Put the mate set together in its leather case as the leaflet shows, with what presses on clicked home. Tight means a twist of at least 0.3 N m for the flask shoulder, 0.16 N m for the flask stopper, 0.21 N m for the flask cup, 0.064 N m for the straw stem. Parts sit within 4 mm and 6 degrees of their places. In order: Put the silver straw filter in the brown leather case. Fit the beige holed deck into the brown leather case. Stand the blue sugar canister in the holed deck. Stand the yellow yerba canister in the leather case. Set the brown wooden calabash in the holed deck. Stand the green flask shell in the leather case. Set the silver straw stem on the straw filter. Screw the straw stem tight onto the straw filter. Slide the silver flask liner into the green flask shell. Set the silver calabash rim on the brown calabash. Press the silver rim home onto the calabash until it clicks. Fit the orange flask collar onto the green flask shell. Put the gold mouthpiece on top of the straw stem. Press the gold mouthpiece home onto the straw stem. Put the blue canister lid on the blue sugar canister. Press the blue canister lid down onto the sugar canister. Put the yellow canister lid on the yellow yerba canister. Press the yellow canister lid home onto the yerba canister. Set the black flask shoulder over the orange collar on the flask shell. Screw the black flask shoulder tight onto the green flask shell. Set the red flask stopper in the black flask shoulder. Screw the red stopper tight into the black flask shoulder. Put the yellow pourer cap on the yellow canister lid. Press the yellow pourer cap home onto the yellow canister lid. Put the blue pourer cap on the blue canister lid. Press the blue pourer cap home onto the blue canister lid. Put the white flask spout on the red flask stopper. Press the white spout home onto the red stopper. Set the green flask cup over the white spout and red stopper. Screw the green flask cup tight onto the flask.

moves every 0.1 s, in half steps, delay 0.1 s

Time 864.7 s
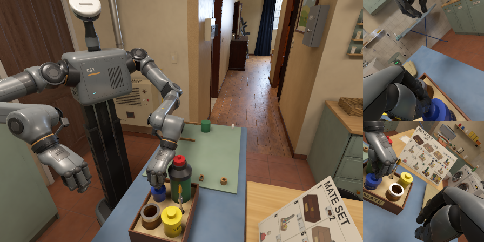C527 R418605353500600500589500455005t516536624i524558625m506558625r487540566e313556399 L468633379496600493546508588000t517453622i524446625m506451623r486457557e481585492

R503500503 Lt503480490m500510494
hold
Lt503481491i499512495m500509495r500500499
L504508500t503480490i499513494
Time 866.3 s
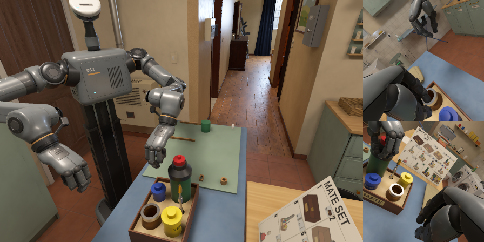C527 R418605353500600500589500455005t516536624i524558625m506558625r487540566e313556399 L470608384497600495546506589004t517464624i524442624m506443625r487459566e488577495

L532464545502490501500t500510500i501490500m500490500
L542480558500484500500t500514500i501486500m500486500
L553498572500482500500e531510576
L560512585502480501500
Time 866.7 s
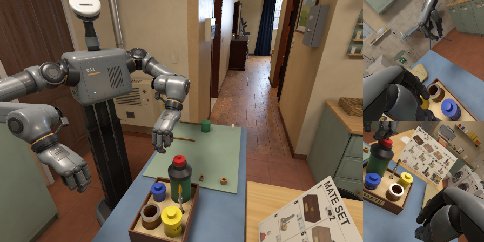C527 R418605353500600500589500455005t516536624i524558625m506558625r487540566e313556399 L478601395498600495538505592027t517475624i526431624m506431625r487459566e495578508

L567524594503480499500
L570530598503480499500
L568530597502480501500
L568530597502482501500
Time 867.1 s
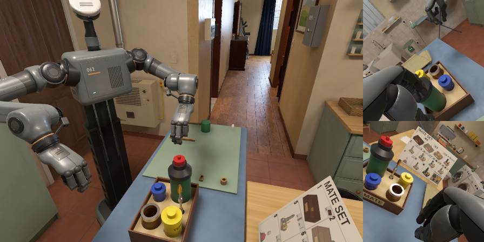C527 R418605353500600500589500455005t516536624i524558625m506558625r487540566e313556399 L494606416499600496523504597034t517478624i526428624m506428625r487459566e498582530

L570532598502482501500
L570532598502480501500
L570530598503480499500
L570530598503480499500
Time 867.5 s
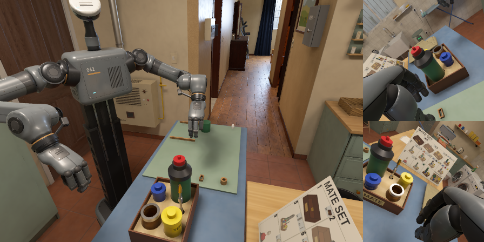C527 R418605353500600500589500455005t516536624i524558625m506558625r487540566e313556399 L510613438499600496508504600034t517478624i526428624m506428625r487459566e496581552

L570530598503480499500
L568530597502480501500
L568530597502480501500
L570532598503480499500
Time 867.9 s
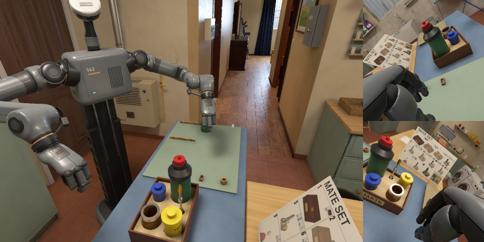C527 R418605353500600500589500455005t516536624i524558625m506558625r487540566e313556399 L525620459499600497492503600034t517478624i526428624m506428625r487459566e491577569

L570532598503480499500
L571530596502482501500
L571530596502482501500
L570530598502480501500
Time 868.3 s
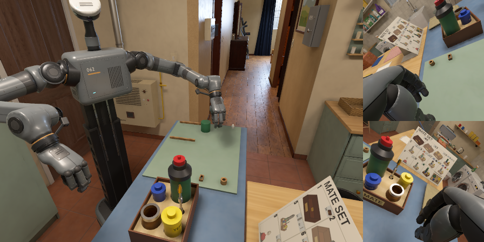C527 R418605353500600500589500455005t516536624i524558625m506558625r487540566e313556399 L541627481500600498478502597034t517478624i526428624m506428625r487459566e486573579

L570530598503480499500
L570530598503480499500
L570530598502480501500
L568532597502480501500
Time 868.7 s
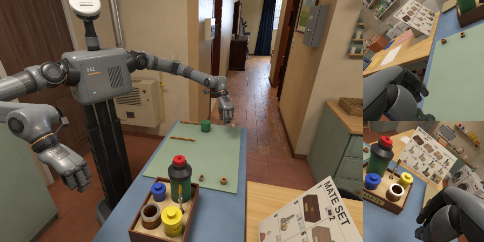C527 R418605353500600500589500455005t516536624i524558625m506558625r487540566e313556399 L557634503500600499463501593034t517478624i526428624m506428625r487459566e483573583

L567534594503480499500e498506499
L561536587503480499500e502506495
L554540575501482498500e506514487
L542544558501488498500
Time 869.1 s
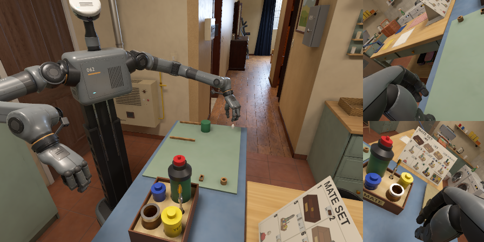C527 R418605353500600500589500455005t516536624i524558625m506558625r487540566e313556399 L571641523499600500449500586034t517478624i526428624m506428625r487459566e483575582

L525544533502494501500
L511532514
L503514503
L500502500
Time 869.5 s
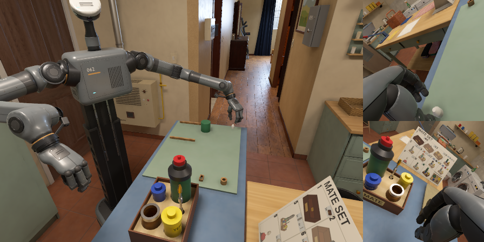C527 R418605353500600500589500455005t516536624i524558625m506558625r487540566e313556399 L576650530499600500446499584034t517478624i526428624m506428625r487459566e484579578

hold
hold
L498508499496500498500
L498516499494500495500
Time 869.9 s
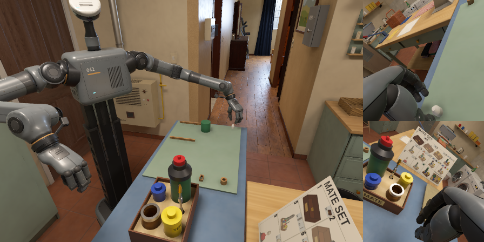C527 R418605353500600500589500455005t516536624i524558625m506558625r487540566e313556399 L576650530500600500446500584034t517478624i526428624m506428625r487459566e484579578

L496518498494500495500
L496518498495500498500
L498530499496500498500
L499540497t500496500i500502500m500503500
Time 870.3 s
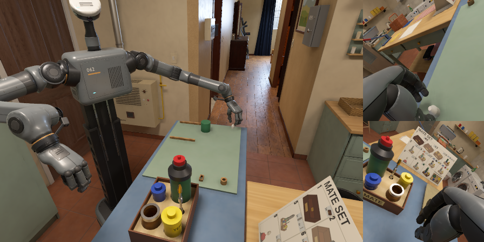C527 R418605353500600500589500455005t516536624i524558625m506558625r487540566e313556399 L575654529502600496446504584034t517478624i526428624m506428625r487459566e483581578

L500534500t500494500i500504500m500505500
L500518500t500494500m500505500
L500506500t500495500i500504500m500505500
Lt500495500i500504500m500505500
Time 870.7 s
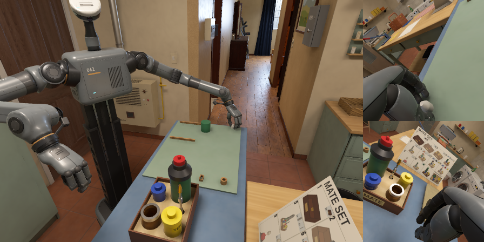C527 R418605353500600500589500455005t516536624i524558625m506558625r487540566e313556399 L575660529503600495446505584025t516474624i526431624m506433625r487459566e483585576

Lt500494500i500504500m500505500
Lt501494500i500504500m500505500
Lt501494499i500504500m500505500
Lt500493499i500504500m500505500
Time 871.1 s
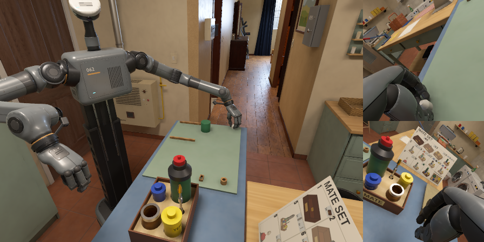C527 R418605353500600500589500455005t516536624i524558625m506558625r487540566e313556399 L575660529503600496446505584015t517469624i525436624m506439625r487459566e483585575

Lt500497499i500499500m500501499
Lt501490497i500503499m500503498r500500499
L498500499t502483495i499507498m500506497r500500497
L497482497t502480493i499510497m500509496
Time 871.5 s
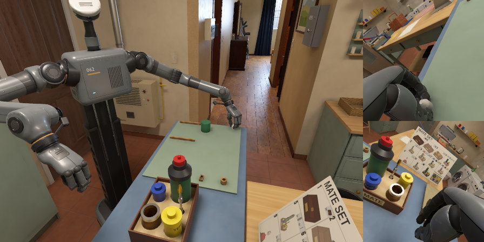C527 R418605353500600500589500455005t516536624i524558625m506558625r487540566e313556399 L575660529502600496446505584011t517467624i525437625m506440625r487459566e483585575

L494458489501502498500m500510496r500500497
L480442467501508498500i499510497r500500497
L464438440500516500500r500500497
L452444417500524500500r500500497e505474513
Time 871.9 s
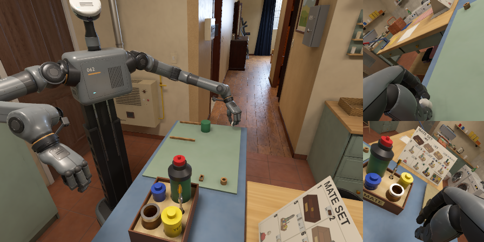C527 R418605353500600500589500455005t516536624i524558625m506558625r487540566e313556399 L571649522503600496451505587009t516465623i525437624m506441624r487459561e482580581

L443450404500528500500
L440454396499530502500r500499497
L441458394499530502500
L439456393500528500500
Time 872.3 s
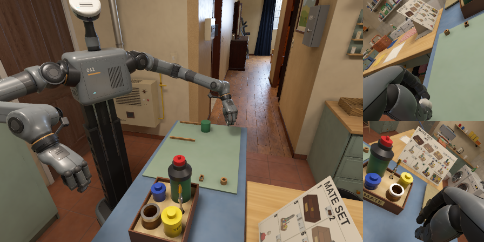C527 R418605353500600500589500455005t516536624i524558625m506558625r487540566e313556399 L558638499502600495472505596009t516465623i525437624m506441624r487459558e484577580

L436456394502528501500i499510497r500499499
L439456393499530502500
L439456393499530502500
L439456393500528500500
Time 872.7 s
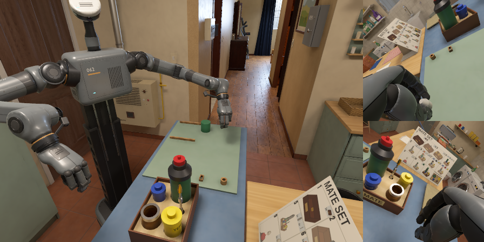C527 R418605353500600500589500455005t516536624i524558625m506558625r487540566e313556399 L544629475500600496494504600009t516465623i525437624m506441624r486458557e490578571

L439456393500528500500
L437456392499530502500
L437456392499530502500
L438458395500528500500
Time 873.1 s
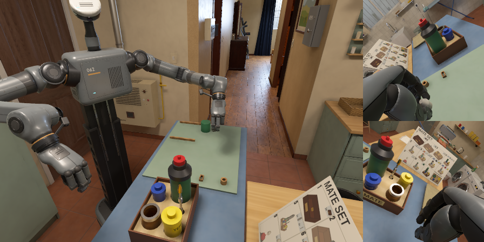C527 R418605353500600500589500455005t516536624i524558625m506558625r487540566e313556399 L530619452499600496517504599009t516465623i525437624m506441624r486458557e496579555

L438456395500528500500
L439456393500528500500
L439456393500528500500
L439456393500530500500
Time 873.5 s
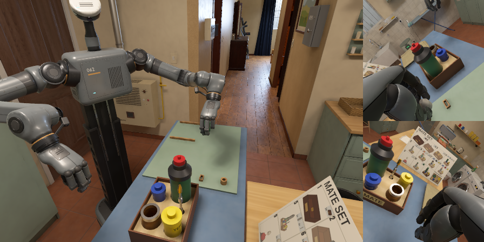C527 R418605353500600500589500455005t516536624i524558625m506558625r487540566e313556399 L516609428498600497538503593009t516465623i525437624m506441624r486458557e500579533

L439456393498530499500
L437456392498528499500
L436456394500528500500
L439458398500528500500
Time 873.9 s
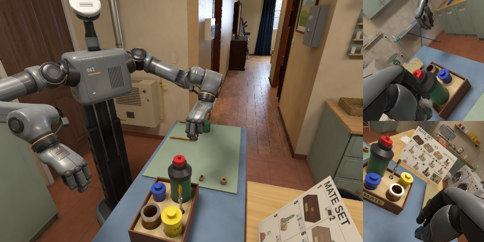C527 R418605353500600500589500455005t516536624i524558625m506558625r487540566e313556399 L502600404498600498558503582009t516465623i525437624m506441624r486458557e497572506

L442464401498528499500
L450478411498526499500
L459494426500520500500
L472512454501510498500
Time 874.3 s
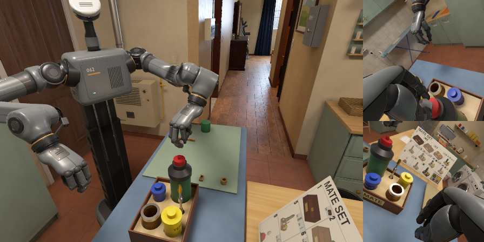C527 R418605353500600500589500455005t516536624i524558625m506558625r487540566e313556399 L490595384497600498573503568009t516465623i525437624m506441624r486458557e485560483

L488522479
L500516496498500499500
R505498504
hold
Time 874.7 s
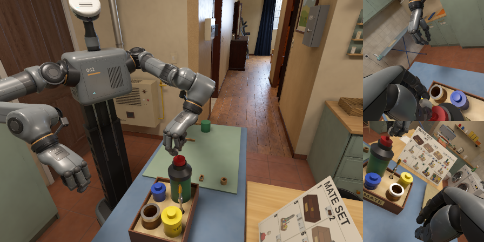C527 R419605353500600500589500455005t516536624i524558625m506558625r487540566e313556399 L488598382498600498574503567009t516465623i525437624m506441624r486458557e482559480

R500500500 L502500501
R496500498 L501502498t503482494i499511496
L503510497504500502500
L507518499505500502500
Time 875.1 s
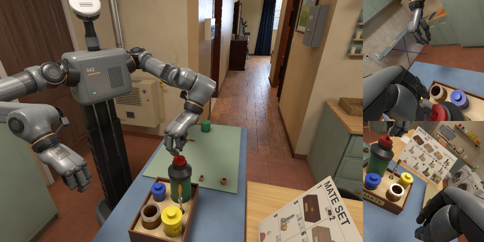C527 R418605353500600500589500455005t516536624i524558625m506558625r487540566e313556399 L489599381498600499574502568009t516466623i525438624m506442624r486458557e481558479

L504524500
L502524501
L501520503
L501520503
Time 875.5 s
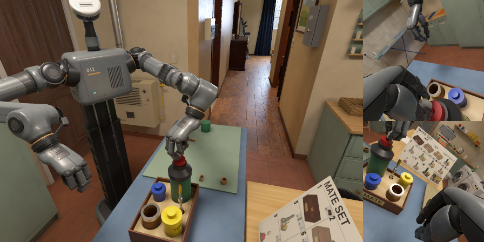C527 R418604353500600500589499455005t516536624i524558625m506558625r487540566e313556399 L489602381497600500574502567009t516466623i525438624m506442624r486458557e480558477

L502522501
L503520499
hold
hold
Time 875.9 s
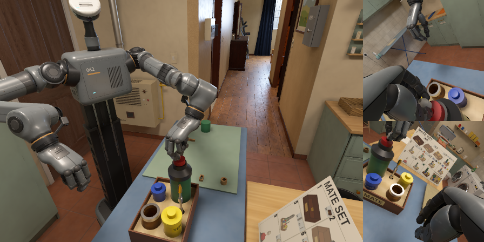C527 R418604354500600500589499455005t516536624i524558625m506558625r487540566e313556399 L489603381497600500574502568009t517465623i525438624m506442624r486458557e479558477

L500510500
L500500500500500500500
L500486500499500502500
L502476501498500504500
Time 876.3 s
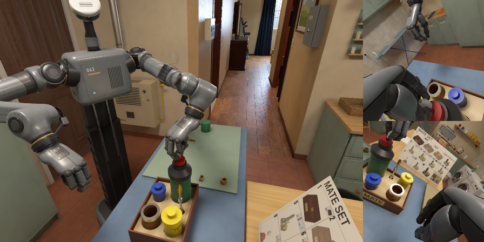C527 R418605353500600500589500455005t516536624i524558625m506558625r487540566e313556399 L489602381497600500574502568009t517466624i525438624m506442624r486458557e480559478

L501478503
hold
hold
hold
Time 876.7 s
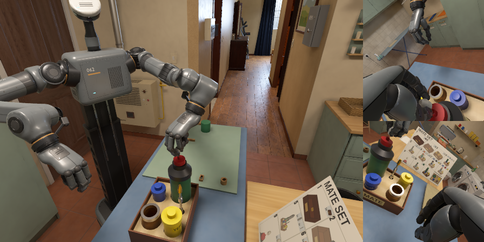C527 R418604353500600500589499455005t516536624i524558625m506558625r487540566e313556399 L489599382496600499574503567009t517466624i525438624m506442624r486458557e481558478

hold
hold
L500508504496500498500e515508516
L499516506492500499500
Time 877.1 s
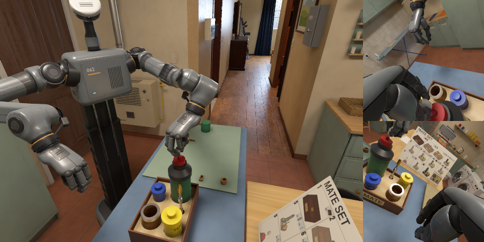C527 R418605353500600500589500455005t516536624i524558625m506558625r487540566e313556399 L489599381497600498574504567009t517466624i525438624m506442624r486458557e482559480

L500522504
L501524503
L500522500
L500522500
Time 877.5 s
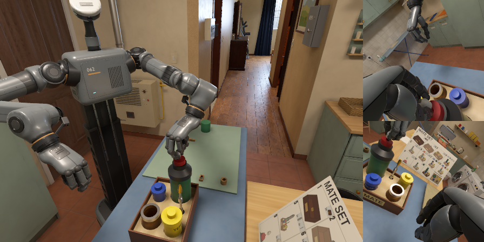C527 R418604353500600500589499455005t516536624i524558625m506558625r487540566e313556399 L489603382497600495574506567009t517466623i525438624m506442624r486458557e483562482

hold
hold
hold
L500510500500500500500
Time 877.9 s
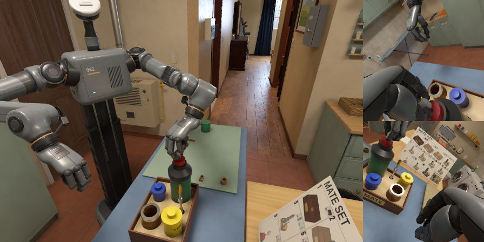C527 R418604354500600500589499455005t516536624i524558625m506558625r487540566e313556399 L489603382497600495574506567009t516466623i525438624m506442624r486458557e483562482

L500500500
L505488502498500504500
L509476504497500507500
L506478505
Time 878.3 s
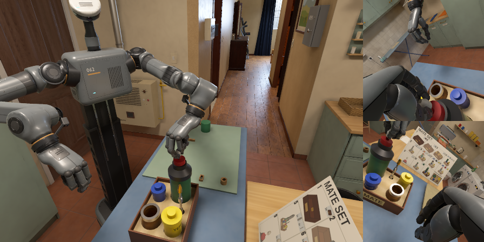C527 R418605353500600500589500455005t516536624i524558625m506558625r487540566e313556399 L490600382495600493573508567009t517466624i525439624m506442624r486458557e485562483

L503490503499500502500
hold
hold
hold
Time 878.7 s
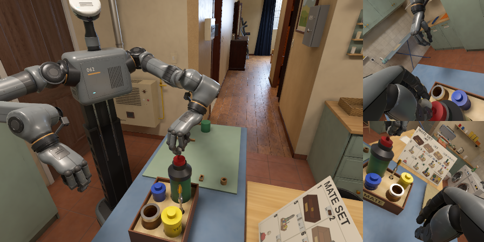C527 R418605353500600500589500455005t516536624i524558625m506558625r487540566e313556399 L490599383494600493573509567009t517466624i525439624m506442624r486458557e485561483

hold
L499508502498500504500
L499516502496500505500
L501522503
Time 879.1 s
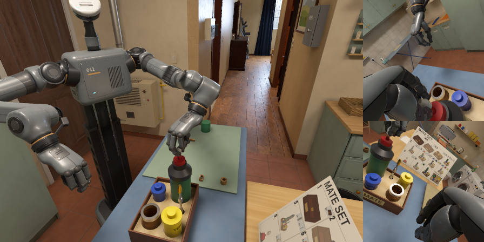C527 R418605353500600500589500455005t516536624i524558625m506558625r487540566e313556399 L490601383492599492573512567009t517466624i525439624m506442624r486458557e485563483

L501524503
L500520500
L498514499
hold
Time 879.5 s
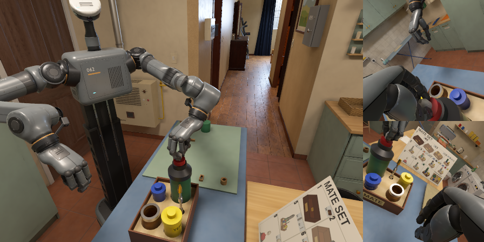C527 R418605353500600500589500455005t516536624i524558625m506558625r487540566e313556399 L490604383492599491573512567009t517466624i525439624m506442624r486458557e485565484

L500506500
hold
hold
Lt502486495i499507498m500506497
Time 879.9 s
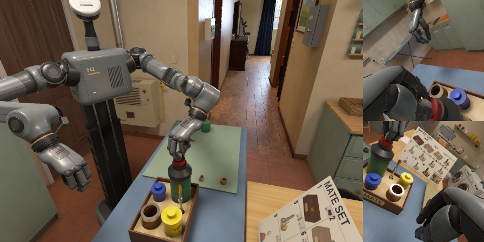C527 R418605353500600500589500455005t516536624i524558625m506558625r487540566e313556399 L490604383492599491573512567009t517466624i525439624m506442624r486458557e484564484

L499504502t501495498i500502499m500502499
Lt500501500i500499500m500499500
Lt500501500i500499500m500499500
Lt500502500i500498500m500498500
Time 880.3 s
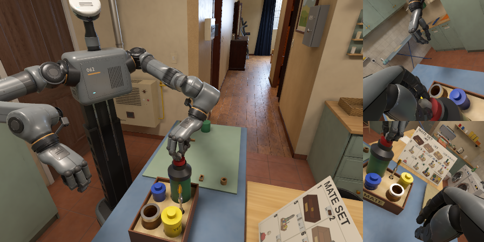C527 R418605353500600500589500455005t516536624i524558625m506558625r487540566e313556399 L490604383492599491573512567011t516467623i525437624m506440624r486458557e485565484

L500502500t500503500i500498500m500498500
L498494499499500502500t500508500i501494500m500493500r500501501
L498484499498500504500t500502501i500500501m500499501r500502510
L500482500500500504500m500499500
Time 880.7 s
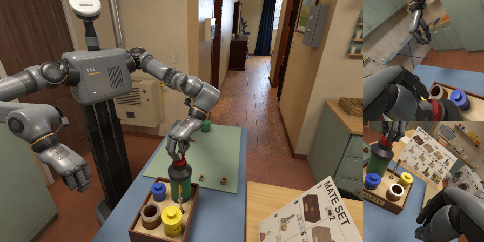C527 R418605353500600500589500455005t516536624i524558625m506558625r487540566e313556399 L490603383491599491573513567021t516472623i525433624m506436625r487459560e485564484

L500488500500500504500t500499500i500504500
Li499506500m500499500
Lm500499500
Li500505500
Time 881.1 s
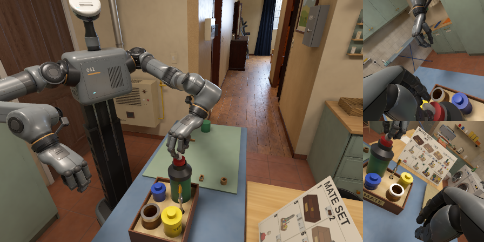C527 R418605353500600500589500455005t516536624i524558625m506558625r487540566e313556399 L489601382489599491573515567017t516471624i525439625m506436625r487460567e484563483

Li499506500
Li499506500
Li499506500
Lt501493498i500504498m500503499
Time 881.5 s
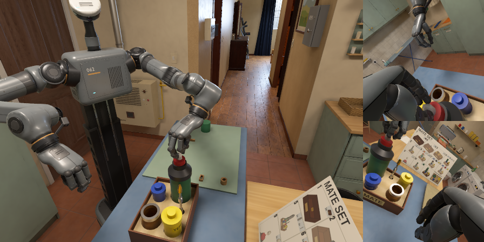C527 R418605353500600500589500455005t516536624i524558625m506558625r487540566e313556399 L489601382489599491573515567014t516471624i524445625m506436625r487460567e484563483

Lt502481495i499508496m500508497r500500497
L502508501t502480494i499508496m500509497
L502514501t501490497i500505498m500504499r500500497
L500528500t500499500i500502500m500502500r500500497
